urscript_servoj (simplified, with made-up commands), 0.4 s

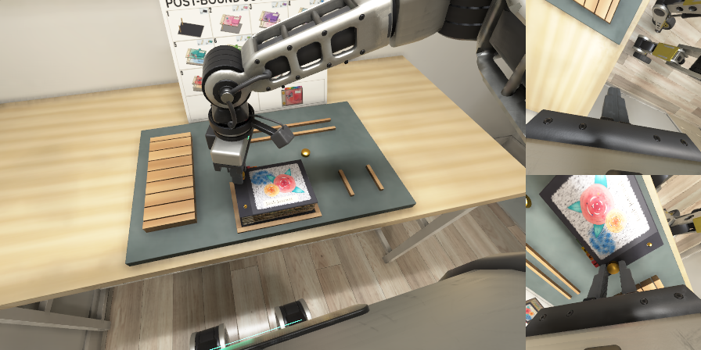R joints 98 21 -112 104 -87 69 -165, 396 -48 862, 0 0 -100, -91 41 0, 21. L joints 97 78 -79 138 -76 101 -16, 280 270 1000, 0 0 -100, -98 -21 0, 0. Torso joints 384. Base. Head -15 54. Camera 110 -19 1247, 56 -15 -81, -26 -96 0
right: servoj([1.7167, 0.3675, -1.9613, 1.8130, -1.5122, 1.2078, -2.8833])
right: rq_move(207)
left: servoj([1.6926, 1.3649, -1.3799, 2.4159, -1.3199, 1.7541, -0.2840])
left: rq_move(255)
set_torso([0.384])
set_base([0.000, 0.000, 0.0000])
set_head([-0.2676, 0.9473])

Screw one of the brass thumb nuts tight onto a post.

right: servoj([1.7185, 0.3562, -1.9746, 1.8053, -1.5097, 1.2023, -2.2293])
right: rq_move(255)
left: servoj([1.6850, 1.3677, -1.3858, 2.4193, -1.3308, 1.7461, -0.2857])
set_torso([0.387])
set_base([0.000, 0.000, 0.0002])
set_head([-0.2653, 0.9466])
